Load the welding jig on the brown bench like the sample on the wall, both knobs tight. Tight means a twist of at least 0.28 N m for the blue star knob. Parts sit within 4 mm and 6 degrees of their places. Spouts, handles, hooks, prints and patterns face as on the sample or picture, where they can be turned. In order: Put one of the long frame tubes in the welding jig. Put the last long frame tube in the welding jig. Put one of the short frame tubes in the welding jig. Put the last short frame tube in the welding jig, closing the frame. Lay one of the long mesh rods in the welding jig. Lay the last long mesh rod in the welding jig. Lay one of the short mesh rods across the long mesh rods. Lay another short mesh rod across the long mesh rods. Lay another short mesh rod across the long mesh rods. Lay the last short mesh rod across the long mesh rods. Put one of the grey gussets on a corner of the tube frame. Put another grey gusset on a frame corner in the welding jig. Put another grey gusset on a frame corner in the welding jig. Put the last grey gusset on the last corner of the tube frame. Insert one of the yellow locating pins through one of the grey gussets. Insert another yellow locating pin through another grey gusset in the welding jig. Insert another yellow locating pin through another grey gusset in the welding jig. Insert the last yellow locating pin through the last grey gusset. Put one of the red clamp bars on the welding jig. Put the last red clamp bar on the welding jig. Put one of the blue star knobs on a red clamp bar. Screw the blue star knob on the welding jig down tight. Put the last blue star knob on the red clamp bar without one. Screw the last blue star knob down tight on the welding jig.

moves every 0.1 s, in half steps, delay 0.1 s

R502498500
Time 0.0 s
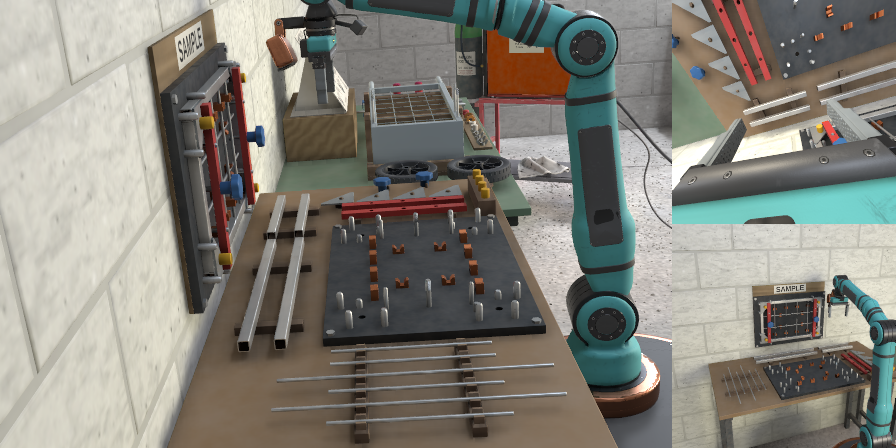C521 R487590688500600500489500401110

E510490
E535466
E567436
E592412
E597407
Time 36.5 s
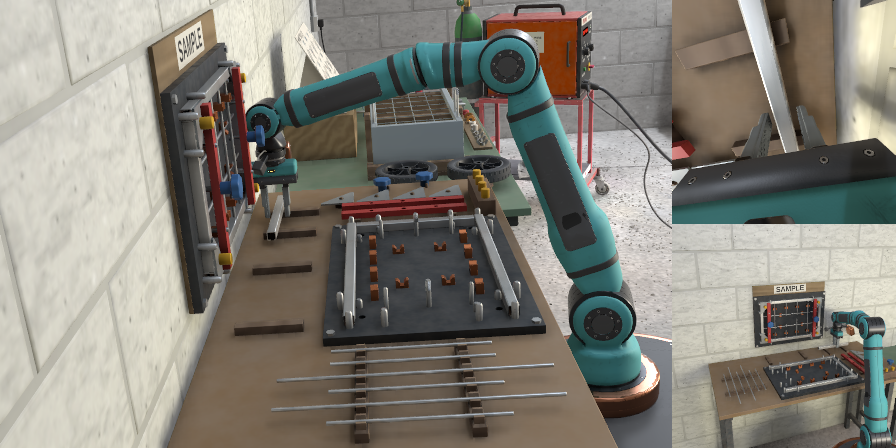C521 R452663710500600500400500501025

hold
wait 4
R502480500
R502458500
R508424494
R518402486500496500500
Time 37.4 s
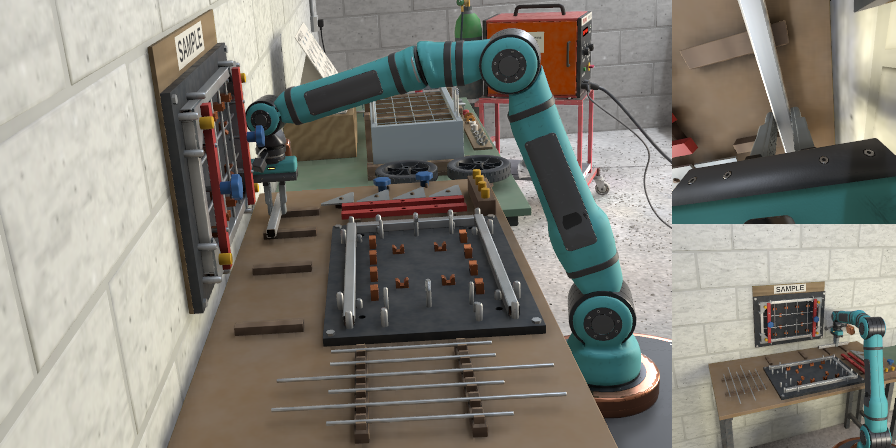C521 R452660710500600500400500501020

R550410461500488500500
R581436435500480500500
R605466413500474500500
R612484402500472500500
R609494396500468498500
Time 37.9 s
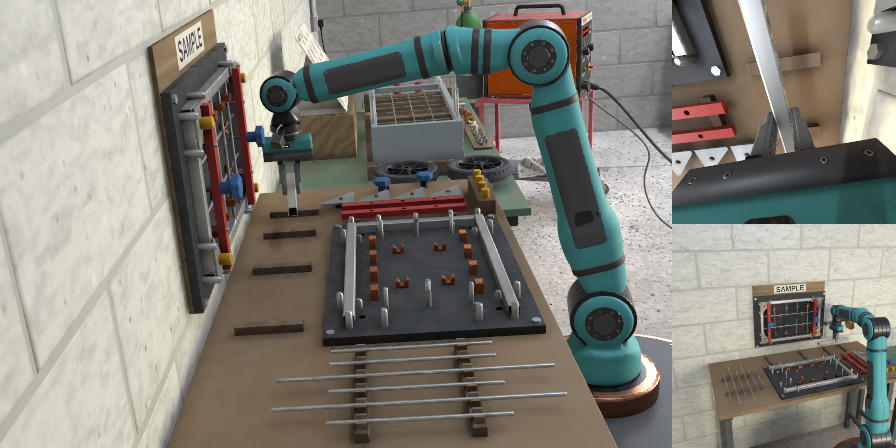C521 R464646700499600500400499490020

R602498389500466498500
R595496382498464500500
R588496378498462500500
R582496373498460499500
R577498370498458499500
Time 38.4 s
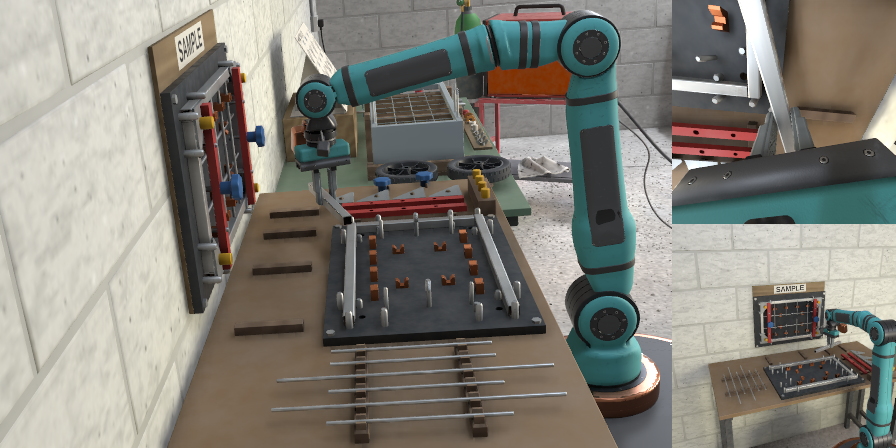C521 R484646677500600500406500466020

R570498367498458499500
R568496364498458499500
R564496362498458499500
R561496361498458499500
R556496360498456499500
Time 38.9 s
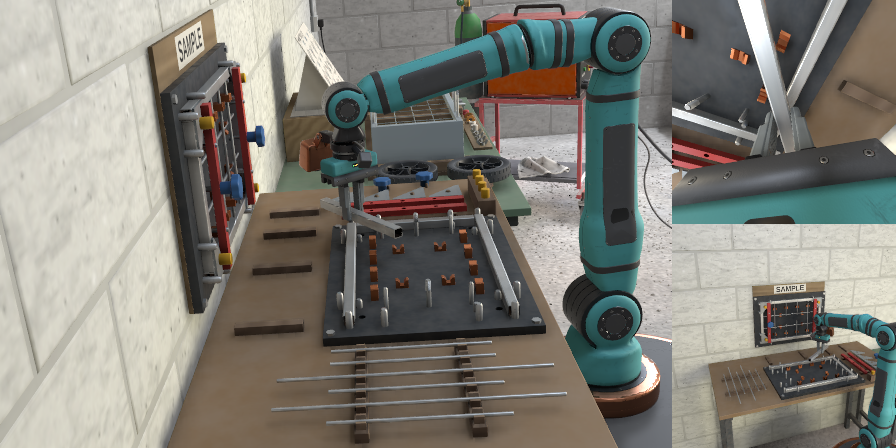C521 R498646649500600501420500439020

R553496358498456499500
R552496358497456500500
R550498355497456500500
R546498356497454500500
R544498355499454498500
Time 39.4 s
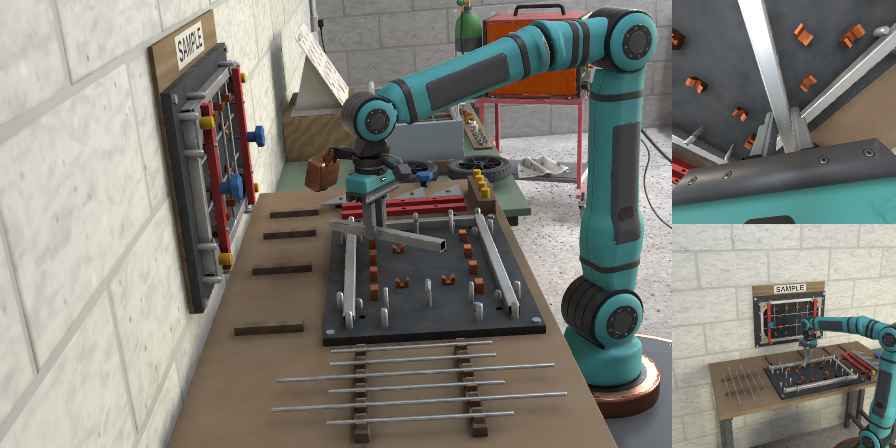C521 R509646621500600501443500418020

R542496354499454498500
R542496353499454498500
R541496352497454499500
R539498354497454499500
R537504358497456499500
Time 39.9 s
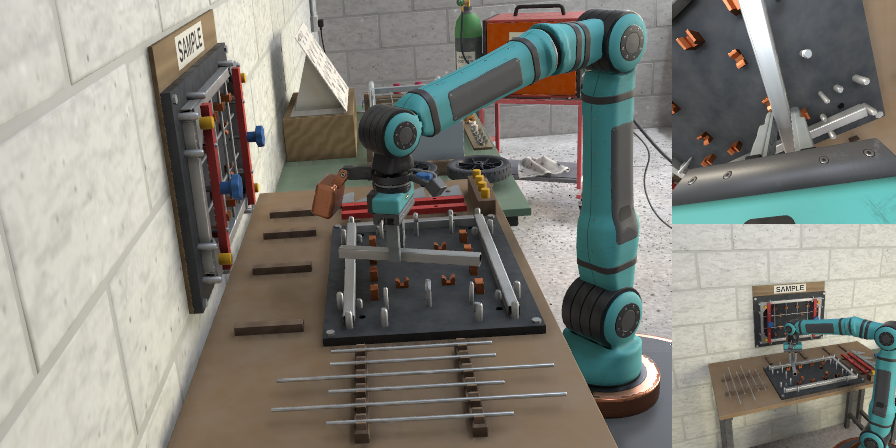C521 R517646591500600501473501404020

R533510366498458500500
R526524394498468500500
R519534425498478500500
R511534461
R505522484
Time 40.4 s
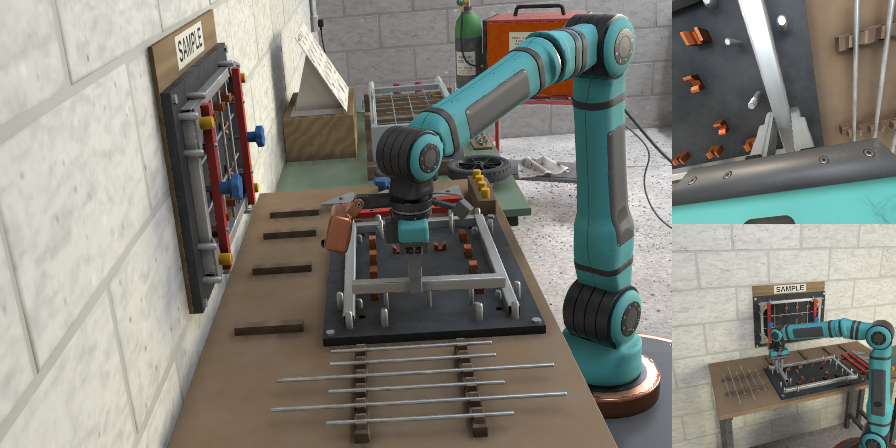C521 R523651568500600501497501400020

R502510496
hold
hold
hold
hold
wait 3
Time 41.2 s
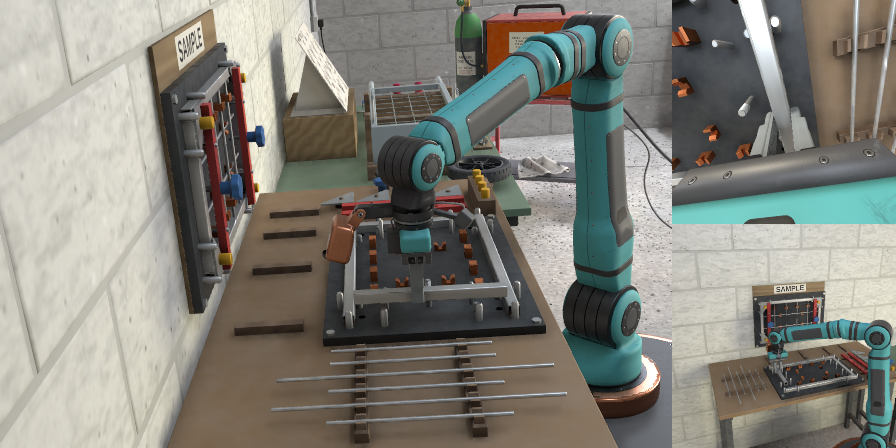C521 R523654567500600500498500400020

R502494504
hold
hold
R502496502
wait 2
R500504502500498504500
R498512502500496508500
R500516502
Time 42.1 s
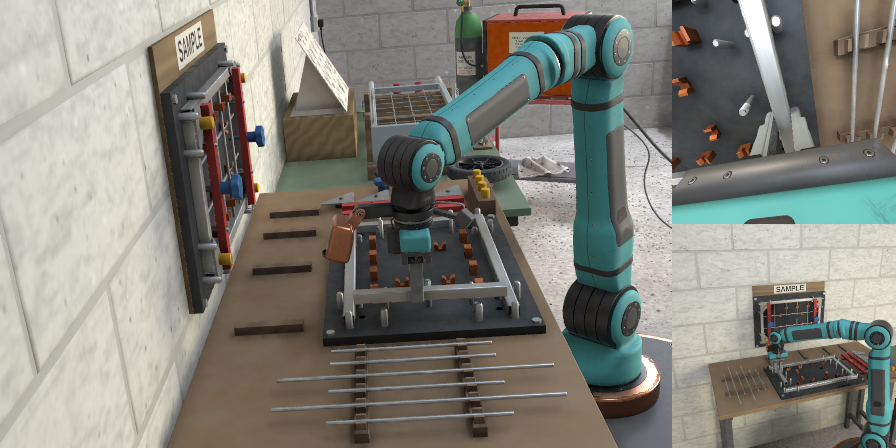C521 R523654567500600500498500400020

R502514502500498506500
R504508500
R508506500
R508506502
R506510502498500498500
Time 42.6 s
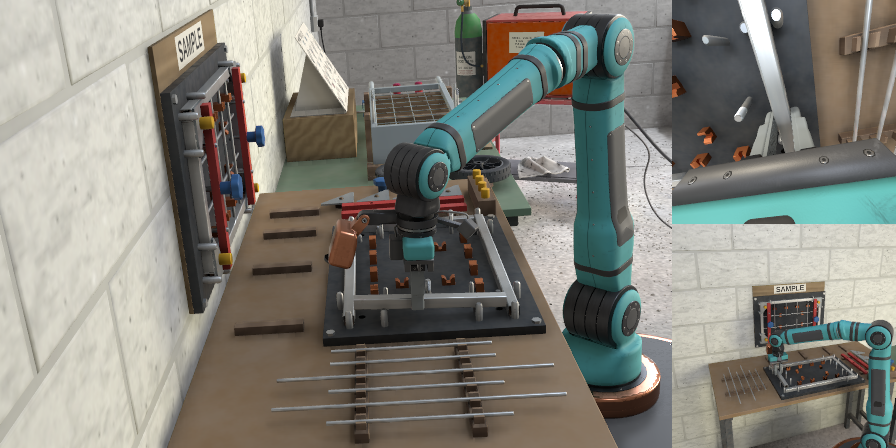C521 R523657567495600500499500400020

R502512502498500494500
R502514502500500492500
R500514500500500492500
R500514500500500494500
R500512502
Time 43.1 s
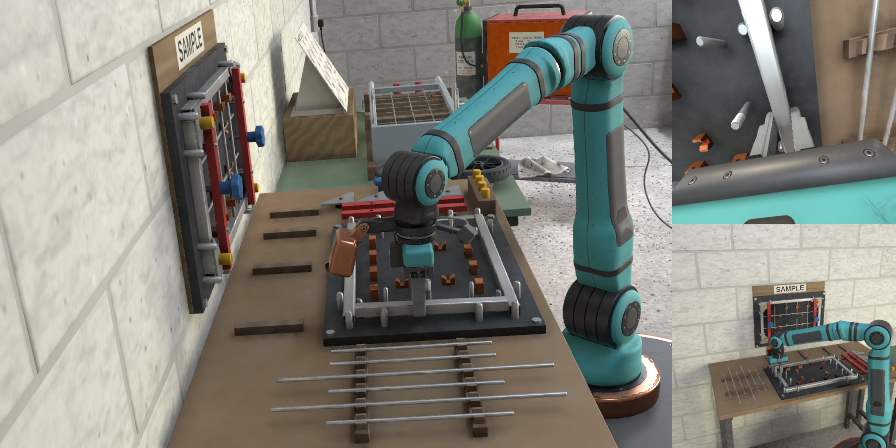C521 R523661567499600500499500400020

R502510502
R502504502
hold
hold
R502498502500500500514
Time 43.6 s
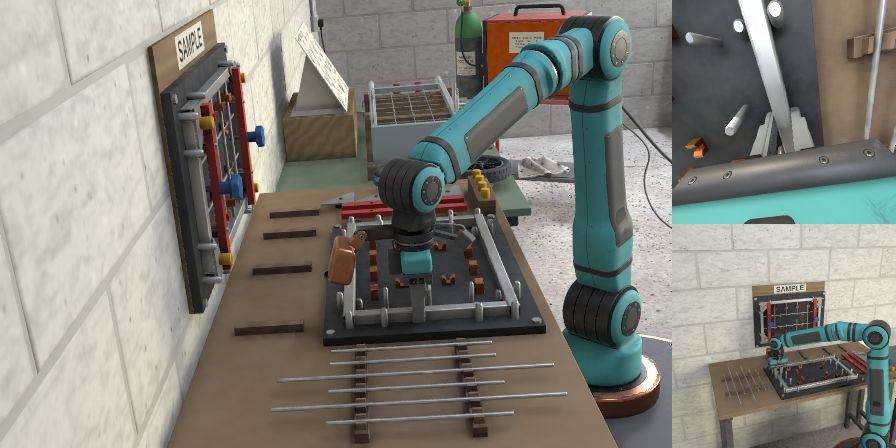C521 R523663567500600500499500400020

hold
hold
hold
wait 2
R502484500
R502470500
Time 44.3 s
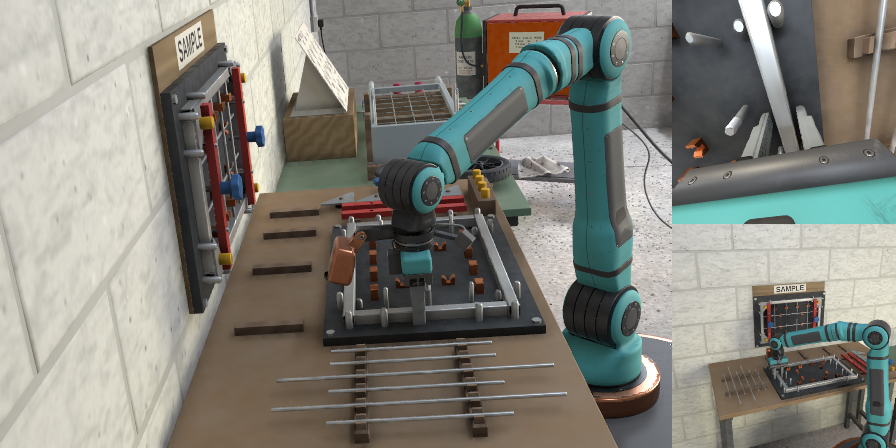C521 R523663567501600500499500400034

R502446498
R500430492
R496432460
R491446422
R489470388
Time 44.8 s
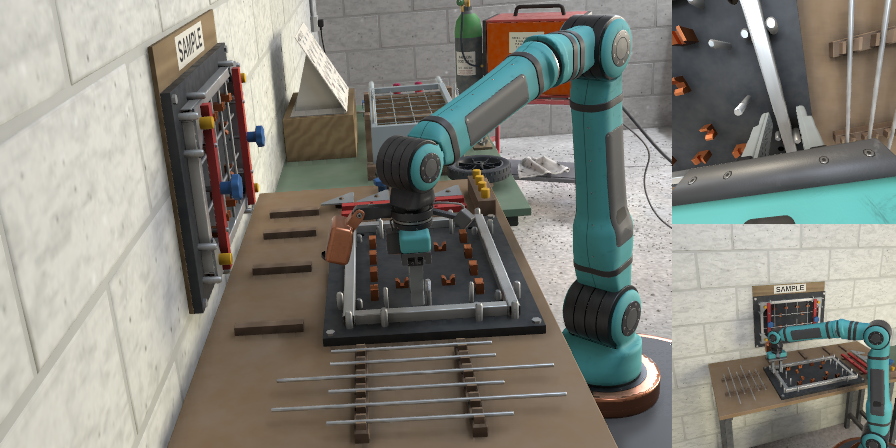C521 R523652564500600500499500400034

R487484372
R487492368
R487496368500502500500
R487500372
R487502380
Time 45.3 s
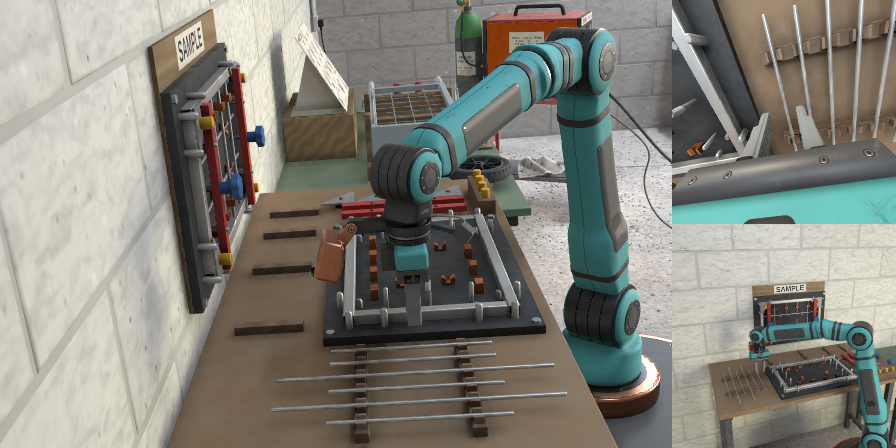C521 R520650538500600500499500400034

R491508402
R493512428
R497512460498500502500
R500510484
hold
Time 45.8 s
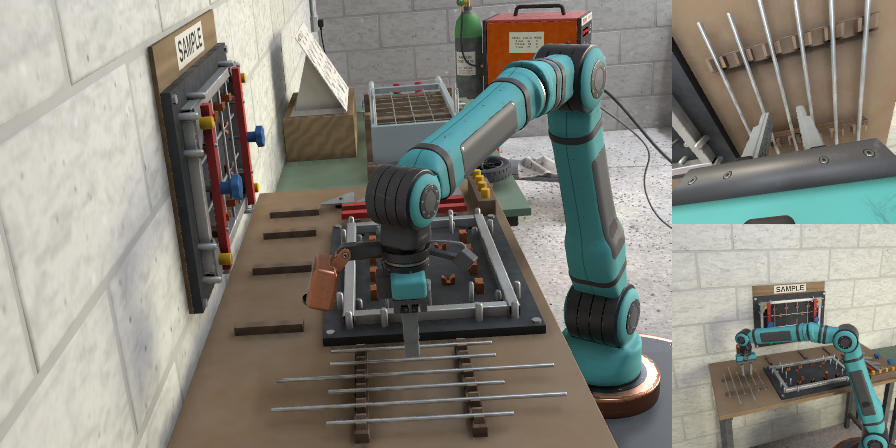C521 R517652521500600500498500400034

hold
hold
hold
R502512500500500500492
R502530500
R502548500
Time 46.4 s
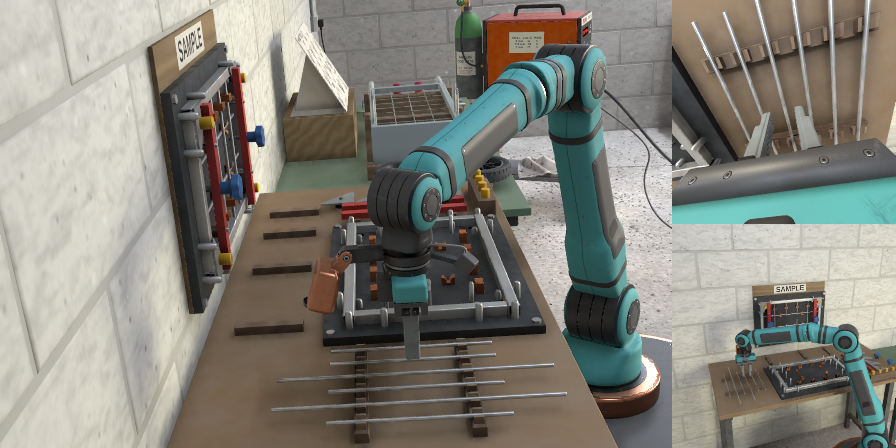C521 R518654521500600500498500400026

R502556502
R504544502
R502528502
R504512502
hold
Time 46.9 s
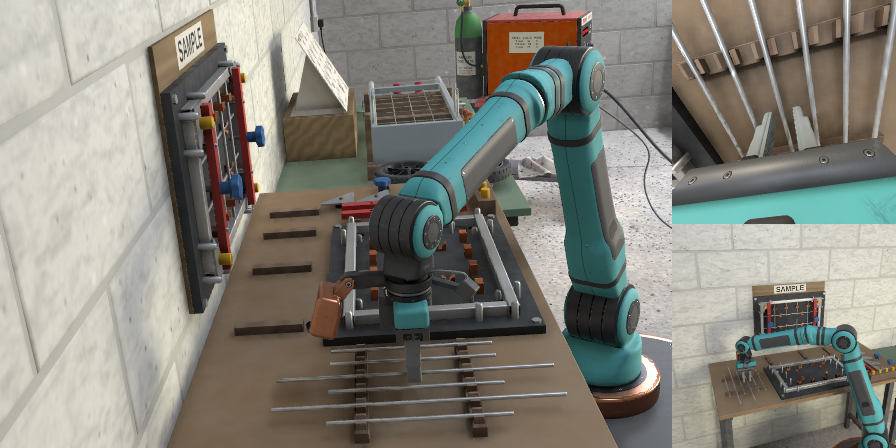C521 R518663520500600500498500400026

hold
hold
R500496502500500500474
hold
hold
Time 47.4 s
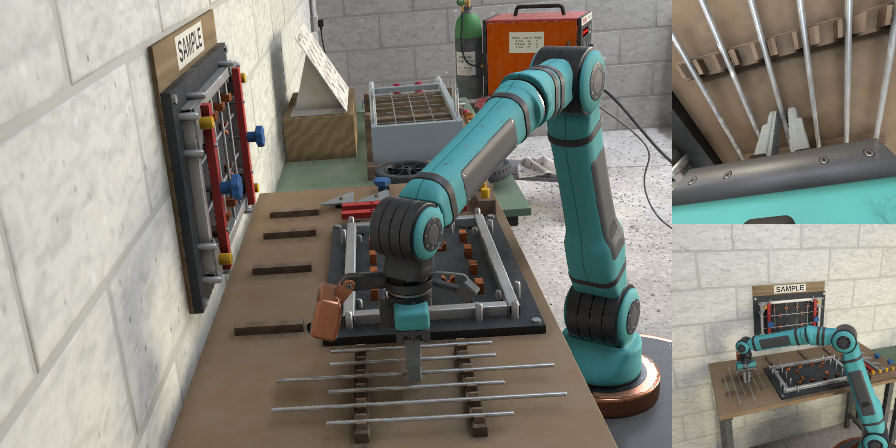C521 R518664521500600500498500400005

hold
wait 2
R502480502
R504458504500498500500
R506426520500492500500
R513408542500482500500
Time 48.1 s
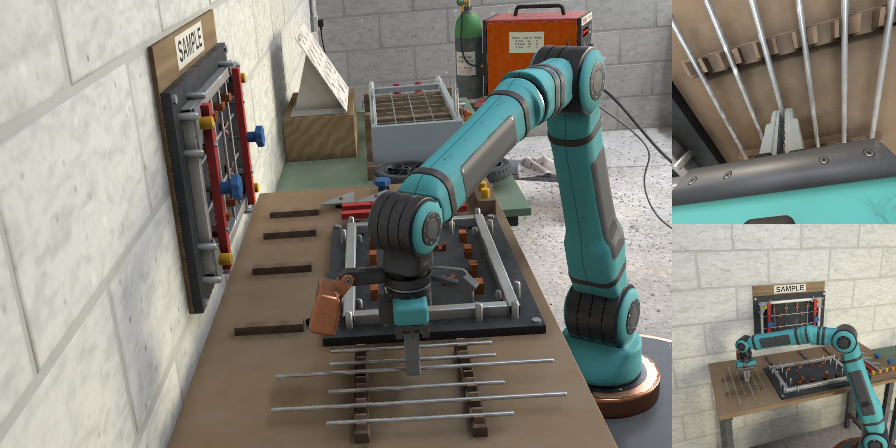C521 R518660521500600500499500400005

R518416572500470500500
R524438595500460500500
R525468610500452500500
R527486616500450500500
R527494618500448500500
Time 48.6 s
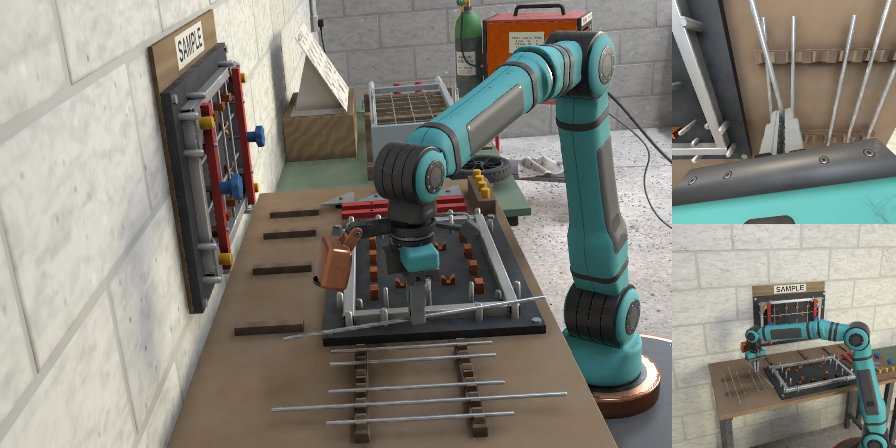C521 R521647537500600500523500403005

R527496618500450500500
R528496616500448500500
R526498617500450500500
R528496617500448500500
R527496617500450500500
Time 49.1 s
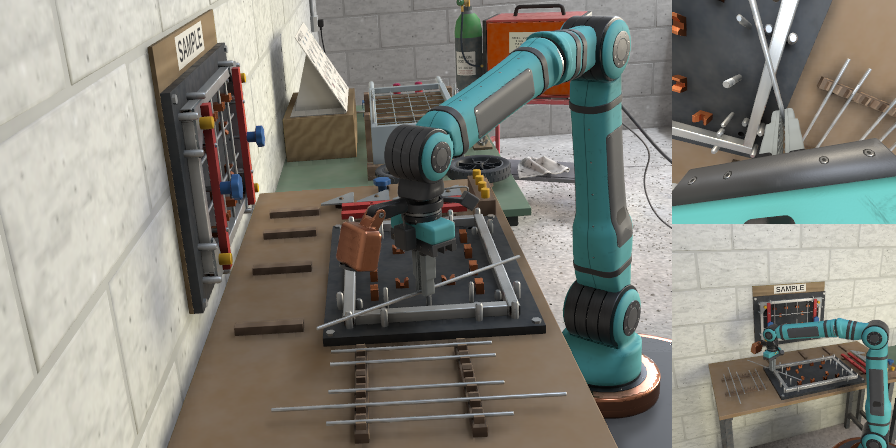C521 R526647560500600500557500418005

R528496616500448500500
R528498617502450501500
R529498618501450501500
R529496617501450502500
R529496618500448500500
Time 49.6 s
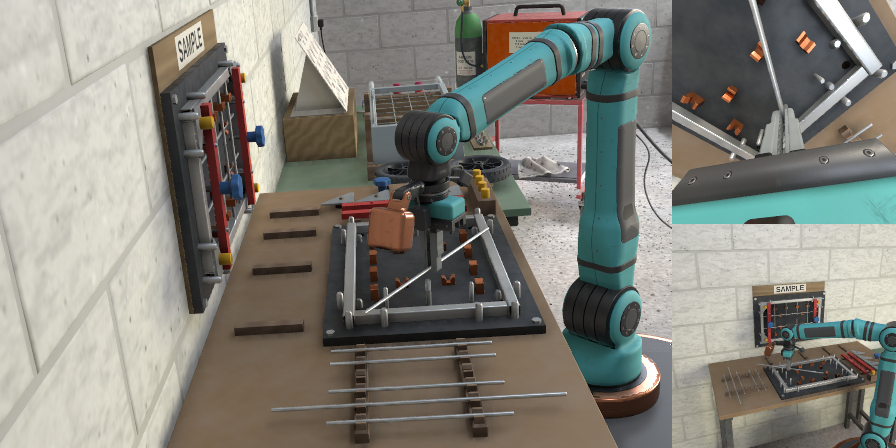C521 R532647584500600500583500444005

R528496617500448500500
R528498617502448499500
R527500617502450499500
R527508614502452499500
R524520607500454500500
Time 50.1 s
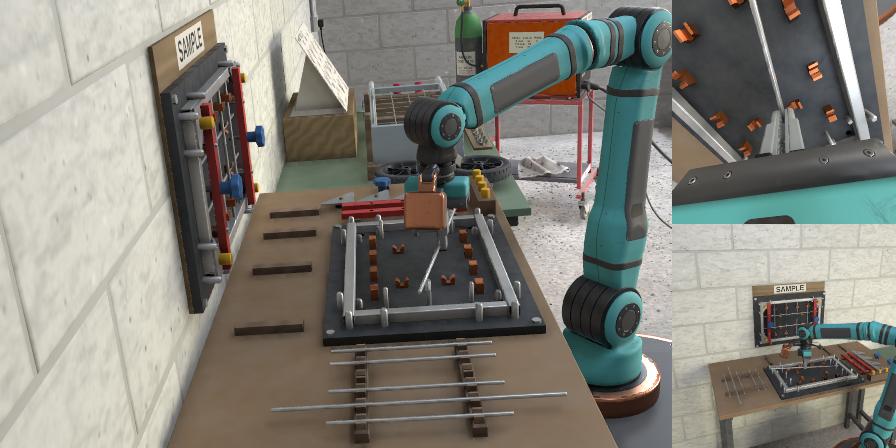C521 R537648608500600500597500478005

R520538582500464500500
R513550555500476500500
R508544528502488500500
R502528510
R502512502
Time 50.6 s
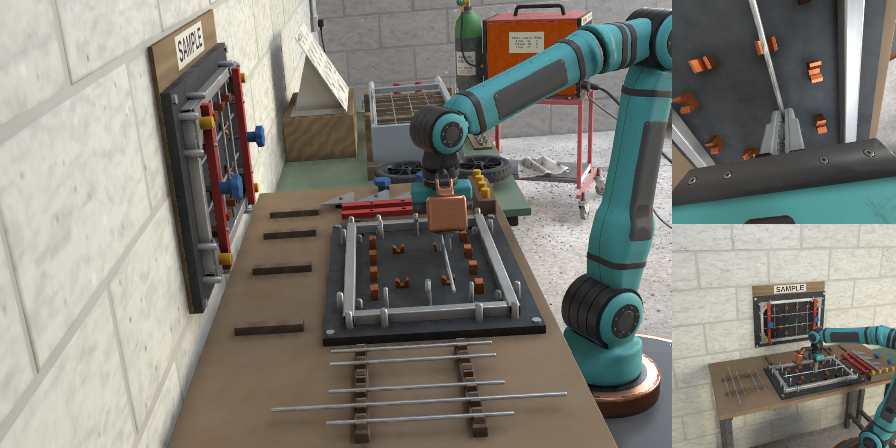C521 R540656622500600500600500498005

hold
hold
hold
R502504500
R502510500
R500518500
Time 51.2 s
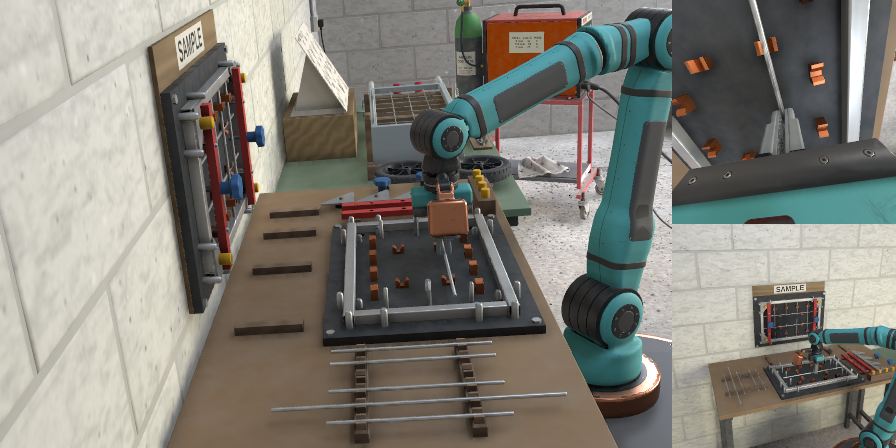C521 R540657622500600500600500499005

R500524500
R502526500
R502524500500500502500
R502516500
R502510500
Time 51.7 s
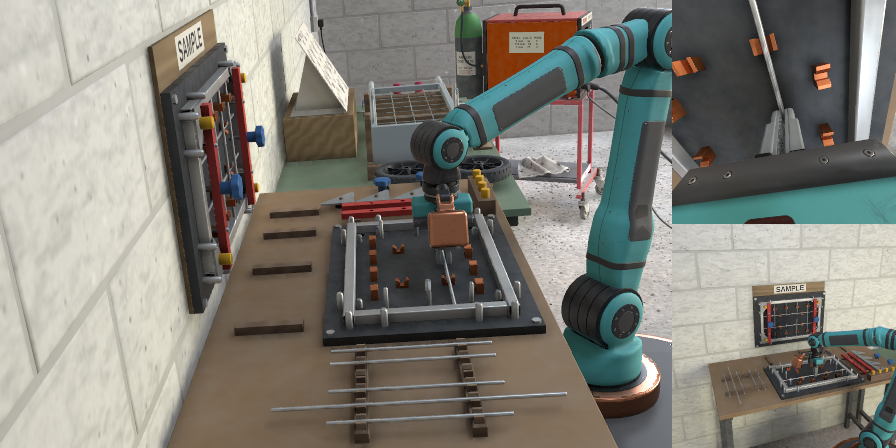C521 R540662622500600500600500499005

hold
hold
R502500500500500500521
hold
hold
hold
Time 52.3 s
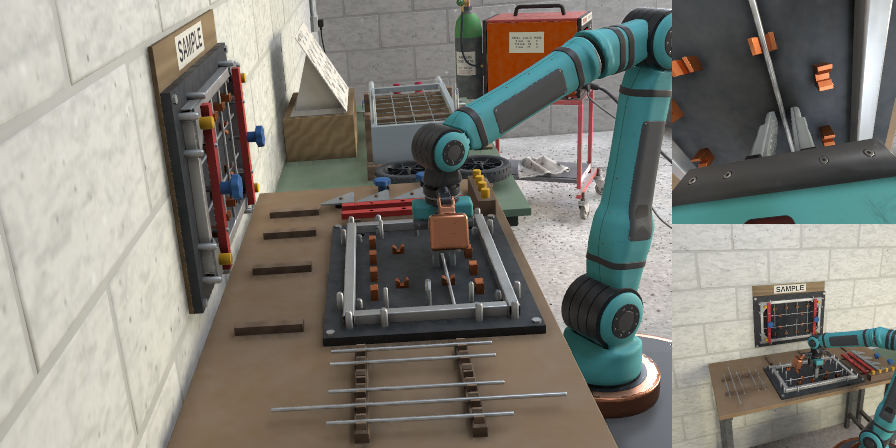C521 R540663621500600500600500499026

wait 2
R502480502
R502460498
R498430482500494500500
R493410460500486500500
R487416426500472500500
